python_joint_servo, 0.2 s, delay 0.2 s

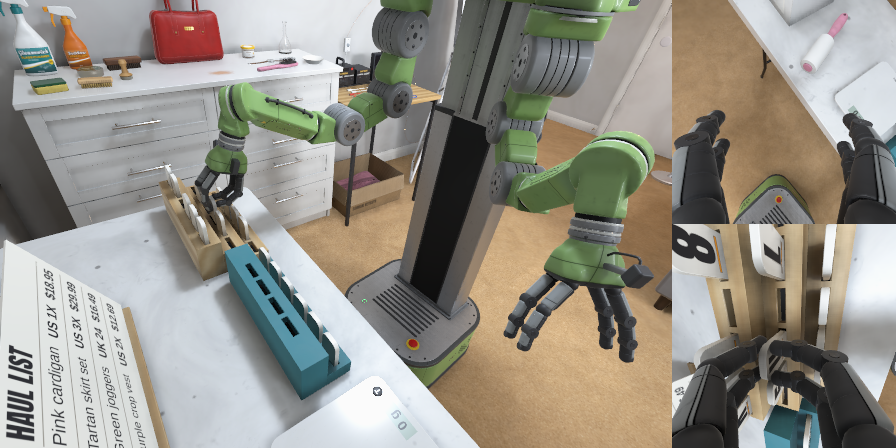R joints 5 2 57 57 41 -119 -139, 621 -246 103, 32 -3 -95, -94 9 -32, 3, tips 18 -26 148, 18 -7 134, -18 -7 133, -18 -27 148. L joints 41 -27 77 82 134 129 -128, 421 489 187, 36 31 -88, 74 -67 7, 126, tips 18 74 147, 18 -74 147, -18 -74 147, -18 74 147. Torso joints 619. Base. Camera 895 496 611, -54 -59 -60, -77 64 6
right.servo_j([0.090, 0.035, 0.998, 0.988, 0.707, -2.083, -2.425])
right.gripper.move(0.003)
right.move_thumb(0.018, -0.026, 0.148)
right.move_index(0.018, -0.007, 0.134)
right.move_middle(-0.018, -0.007, 0.133)
right.move_ring(-0.018, -0.027, 0.148)
left.servo_j([0.714, -0.471, 1.337, 1.429, 2.338, 2.256, -2.236])
left.gripper.move(0.126)
left.move_thumb(0.018, 0.074, 0.147)
left.move_index(0.018, -0.074, 0.147)
left.move_middle(-0.018, -0.074, 0.147)
left.move_ring(-0.018, 0.074, 0.147)
torso.move(0.619)
base.move(0.000, 0.000, 0.000)

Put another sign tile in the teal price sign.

right.servo_j([0.051, 0.102, 1.103, 0.958, 0.835, -2.311, -2.250])
right.gripper.move(0.000)
right.move_thumb(0.018, -0.022, 0.147)
right.move_index(0.018, -0.009, 0.132)
right.move_middle(-0.018, -0.010, 0.131)
right.move_ring(-0.018, -0.023, 0.147)
left.servo_j([0.715, -0.472, 1.328, 1.434, 2.344, 2.246, -2.230])
torso.move(0.622)
